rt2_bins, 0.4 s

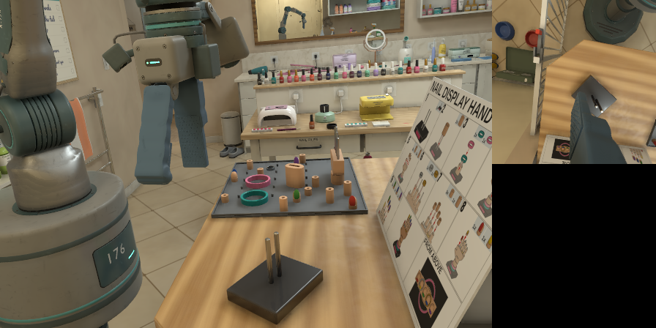R 482 -225 1141, 0 0 -100, 0 100 0, 90. Camera 688 -659 1291, -29 90 -33, 96 27 -10

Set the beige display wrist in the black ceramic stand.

0 128 128 112 128 128 128 0
